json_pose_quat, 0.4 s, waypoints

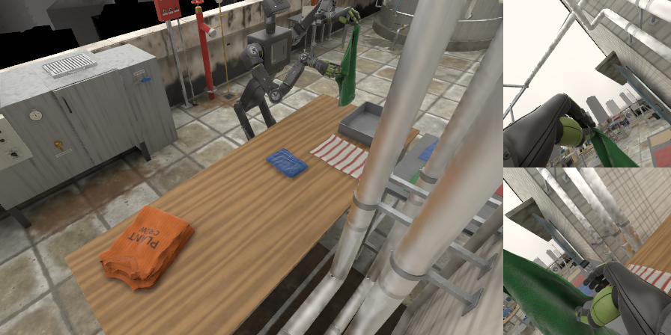R 543 43 387, 75 64 -17, 66 -75 9, 42, tips 15 19 124, 21 75 125, 4 76 125, -12 76 122, -28 78 109. L 557 124 620, 88 18 -45, -44 -9 -89, 0, tips 14 -39 125, 22 -50 126, 4 -53 126, -12 -47 122, -28 -49 109. Base. Camera 1356 -1458 1113, -54 49 -68, 70 71 -4
{"right": {"position": [0.543, 0.043, 0.387], "rotation": [0.195, -0.706, -0.294, -0.614], "gripper": 0.042, "thumb": [0.015, 0.019, 0.124], "index": [0.021, 0.075, 0.125], "middle": [0.004, 0.076, 0.125], "ring": [-0.012, 0.076, 0.122], "little": [-0.028, 0.078, 0.109]}, "left": {"position": [0.557, 0.124, 0.620], "rotation": [0.406, -0.658, 0.540, -0.332], "gripper": 0.000, "thumb": [0.014, -0.039, 0.125], "index": [0.022, -0.050, 0.126], "middle": [0.004, -0.053, 0.126], "ring": [-0.012, -0.047, 0.122], "little": [-0.028, -0.049, 0.109]}, "base": [0.000, 0.000, 0.000]}

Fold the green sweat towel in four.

{"right": {"position": [0.548, 0.047, 0.386], "gripper": 0.034, "thumb": [0.015, 0.023, 0.124], "index": [0.021, 0.073, 0.125], "middle": [0.004, 0.073, 0.125], "ring": [-0.012, 0.073, 0.122], "little": [-0.028, 0.074, 0.109]}, "left": {"thumb": [0.019, -0.074, 0.108], "index": [0.019, -0.032, 0.117], "middle": [0.005, -0.041, 0.120], "ring": [-0.012, -0.048, 0.122], "little": [-0.028, -0.050, 0.109]}}
